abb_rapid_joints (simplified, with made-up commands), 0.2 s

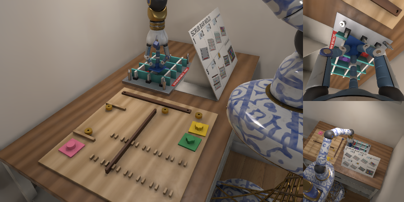R joints -7 47 -29 89 28 52 -27, 563 -111 108, -2 2 -100, 100 -9 -2, 21, tips 0 -19 146, 16 9 146, -16 9 146. Torso joints 575. Base. Camera 170 639 522, 40 -70 -59, -87 -48 -2
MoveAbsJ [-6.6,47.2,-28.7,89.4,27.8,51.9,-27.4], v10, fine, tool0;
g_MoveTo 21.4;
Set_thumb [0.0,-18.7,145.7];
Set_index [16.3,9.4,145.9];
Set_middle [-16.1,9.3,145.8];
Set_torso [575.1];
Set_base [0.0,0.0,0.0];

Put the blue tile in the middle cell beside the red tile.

MoveAbsJ [-0.1,52.4,-27.4,78.1,26.9,56.7,-31.4], v300, fine, tool0;
g_MoveTo 6.9;
Set_thumb [0.0,-5.9,139.7];
Set_index [-1.7,-0.9,135.9];
Set_middle [1.8,0.1,135.8];
Set_base [0.0,0.1,0.0];
